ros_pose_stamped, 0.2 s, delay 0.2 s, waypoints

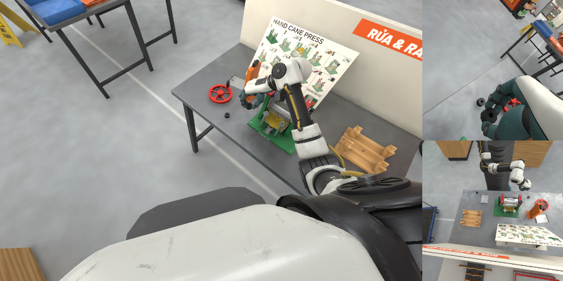R 483 -295 162, 0 1 -100, 62 78 1, 17, tips 15 31 124, 24 64 125, 5 63 125, -10 43 56, -22 42 51. Base. Camera 55 -21 733, 47 -12 -87, -25 -97 0
pose: {position: {x: 0.4826, y: -0.2947, z: 0.1617}, orientation: {x: 0.329, y: 0.944, z: 0.004, w: 0.000}}
gripper: {position: 0.0174}
thumb: {thumb_x: 0.0152, thumb_y: 0.0313, thumb_z: 0.1236}
index: {index_x: 0.0238, index_y: 0.0645, index_z: 0.1251}
middle: {middle_x: 0.0054, middle_y: 0.0630, middle_z: 0.1247}
ring: {ring_x: -0.0100, ring_y: 0.0432, ring_z: 0.0557}
little: {little_x: -0.0218, little_y: 0.0420, little_z: 0.0510}
base: {forward: 0.0000, left: 0.0000, turn_left: 0.000}

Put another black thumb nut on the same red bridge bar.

pose: {position: {x: 0.5006, y: -0.3648, z: 0.2382}, orientation: {x: 0.226, y: 0.974, z: 0.008, w: -0.005}}
gripper: {position: 0.0024}
thumb: {thumb_x: 0.0182, thumb_y: 0.0593, thumb_z: 0.1116}
index: {index_x: 0.0214, index_y: 0.0488, index_z: 0.1191}
middle: {middle_x: 0.0053, middle_y: 0.0492, middle_z: 0.1186}
ring: {ring_x: -0.0102, ring_y: 0.0435, ring_z: 0.0555}
little: {little_x: -0.0213, little_y: 0.0416, little_z: 0.0514}
base: {forward: -0.0002, left: 0.0000, turn_left: 0.000}
